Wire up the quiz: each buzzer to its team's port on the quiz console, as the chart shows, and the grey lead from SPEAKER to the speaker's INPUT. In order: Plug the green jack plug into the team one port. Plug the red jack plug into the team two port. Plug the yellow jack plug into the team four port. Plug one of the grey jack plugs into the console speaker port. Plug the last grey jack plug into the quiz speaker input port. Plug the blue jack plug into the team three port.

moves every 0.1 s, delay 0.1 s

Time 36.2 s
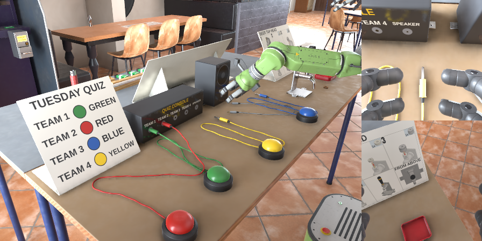C526 R726537675471571565591500541126t518426647i518574647m482574647r482426647e742552586 L550607522449574543565500576037t518527631i518473631m482474631r482527630e658560484

R500514498e500515500 L500515499e500515500
R500521498e500521500 L500521499e500521500
R500522499e500522500 L500522499e500522500
R501520500e500521501 L501519499e500521500
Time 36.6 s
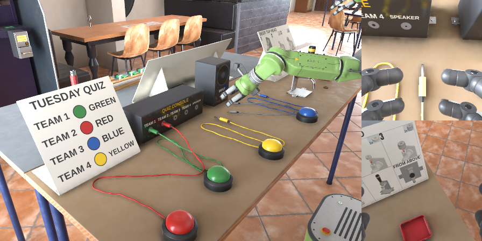C526 R726543675471571565591500541126t518426647i518574647m482574647r482426647e742558585 L550613522449575543565500576037t518527631i518473631m482474631r482527630e658565484

R501513500e500514502 L501512499e500515500
R501504499
hold
hold
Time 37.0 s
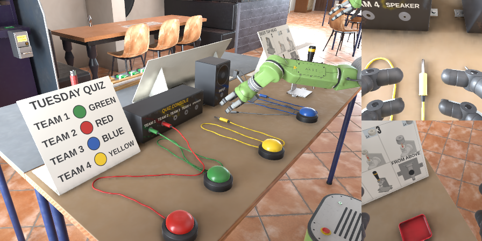C526 R726549675471571565591500541126t518426647i518574647m482574647r482426647e742563586 L550618522449574543565500576037t518527631i518473631m482474631r482527630e658571484

hold
hold
L499506502t500495500i500505500m500505500r500496501
L497513504
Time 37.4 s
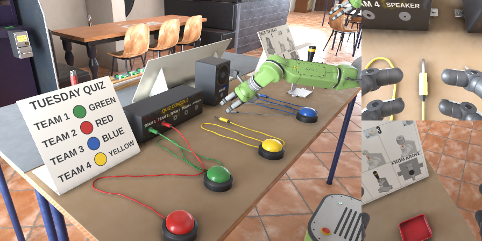C526 R726549675471571565591500541126t518426647i518574647m482574647r482426647e742563586 L550619523449574543565500576035t518526631i518474631m482475631r482526630e658571484

L495520506501499501500i500505500m500505500r500495500
L495523507501499502500t500498500i500505500m500505500r500495500
L495523506501499502500t500498500i500504500r500495500
L497521504t500498500i500503500
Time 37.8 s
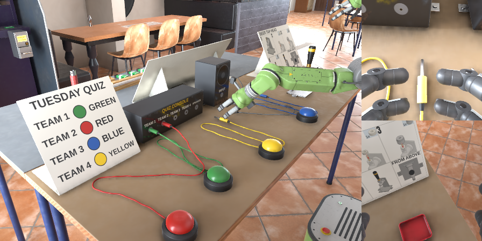C526 R726549675471571565591500541126t518426647i518574647m482574647r482426647e742563586 L547628525448573544564500577025t518521631i518480631m482481631r482520631e655574485

L499517501t500497500
L501512500t500498499i500505498m500505498r500495498
L501506499t500499500i500501500m500501500r500499500
Lt500499499i500503499m500503499r500497499
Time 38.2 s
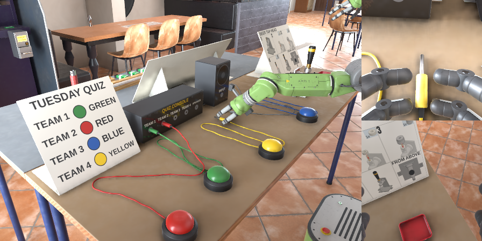C526 R726549675471571565591500541126t518426647i518574647m482574647r482426647e742564586 L547634526448573544564500577019t518519630i518484630m482484630r482517630e654575485

Lt500499500i500498501m500498501r500502501
hold
Lm500507502r500493502
Lm500508500r500492501
Lm500510497r500490497
L501500499m500512494r500488493
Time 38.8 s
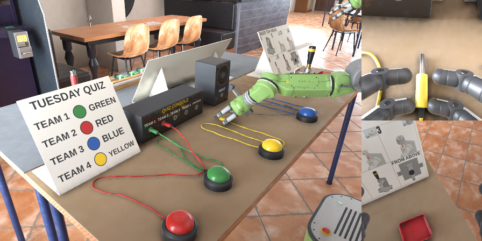C526 R726549675471571565591500541126t518426647i518574647m482574647r482426647e742564586 L547634526447573544564500577019t518518630i518482630m482487632r482513632e654575485

Lm500512493
hold
hold
hold
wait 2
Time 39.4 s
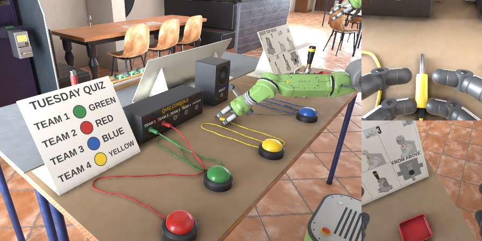C526 R726549675471571565591500541126t518426647i518574647m482574647r482426647e742564586 L547634526447573544564500577019t518517630i518482630m482488631r482512631e655575485

L500489499
L498478497
L489466492
L480461486501501500500
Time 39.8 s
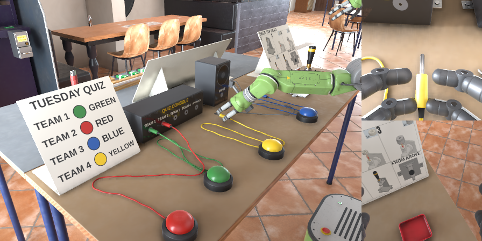C526 R726549675471571565591500541126t518426647i518574647m482574647r482426647e742564586 L545626525447573544564500577019t518517630i518482630m482488631r482512631e654573485

L468466478
L461479472500502500500
L458492472500502500500
L459499477
